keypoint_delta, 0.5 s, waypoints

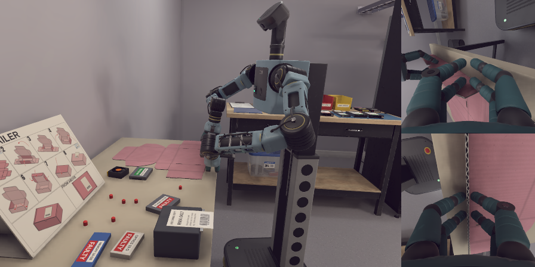R 54 413 1310, -16 99 2, -98 -16 8, 6, tips 18 -11 131, 19 11 131, -19 13 131, -19 -11 131. L 72 425 1107, 13 61 78, -10 79 -61, 5, tips 19 11 131, 19 -10 131, -19 -11 131, -19 10 131. Base. Camera 464, 1 25 97, 100 -3 0

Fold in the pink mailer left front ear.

R500501500494499501505501500t500513496i500483494m500484494r500517494 L500500500499504497500497503t500500500i500500500m500499500r500500500 B500500500
